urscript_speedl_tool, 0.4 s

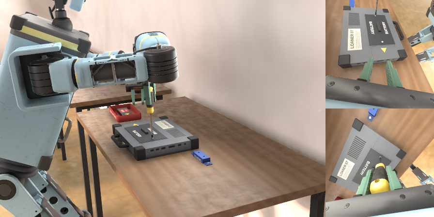R -63 383 1442, 3 100 -1, -38 0 -93, 32. L -132 465 1733, 4 64 -76, -100 1 -4, 30. Base. Camera 584, -1 28 96, 100 5 0

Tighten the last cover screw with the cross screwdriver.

speedl(in_tool([-0.001, -0.001, -0.020, 0.02, 0.01, -0.49]), a=5) # right
rq_move(255) # right
speedl(in_tool([0.000, 0.000, 0.000, 0.00, 0.00, 0.00]), a=5) # left
rq_move(185) # left
set_base([0.000, 0.000, 0.000])
